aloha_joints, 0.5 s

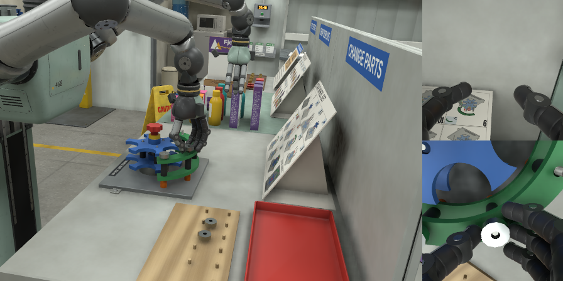R joints 117 17 -109 104 -71 22 126, 499 -36 117, 2 4 -100, 64 77 5, 22, tips 0 -19 145, 23 17 146, 0 22 147, -23 17 146. L joints 136 33 -139 83 -75 40 39, 588 327 215, 0 -1 -100, 0 100 -1, 41, tips 0 30 145, 23 -102 129, 0 -28 146, -23 -100 131. Torso joints 673. Base. Camera 704 -1021 495, -13 93 -34, 98 16 6
[2.381, 0.568, -2.427, 1.443, -1.314, 0.700, 0.678, 0.32, 0.000, 0.030, 0.145, 0.023, -0.102, 0.129, 0.000, -0.028, 0.146, -0.023, -0.100, 0.131, 2.049, 0.305, -1.908, 1.811, -1.232, 0.376, 2.195, 0.18, 0.000, -0.019, 0.145, 0.023, 0.017, 0.146, 0.000, 0.022, 0.147, -0.023, 0.017, 0.146, 0.673, 0.000, 0.000, 0.000]

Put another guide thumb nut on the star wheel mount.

[2.381, 0.568, -2.427, 1.444, -1.314, 0.699, 0.679, 0.33, 0.000, 0.030, 0.145, 0.023, -0.102, 0.130, 0.000, -0.028, 0.146, -0.023, -0.104, 0.128, 2.053, 0.292, -1.912, 1.821, -1.238, 0.360, 2.727, 0.19, 0.000, -0.020, 0.145, 0.023, 0.018, 0.146, 0.000, 0.023, 0.147, -0.023, 0.018, 0.146, 0.673, 0.000, 0.000, 0.000]
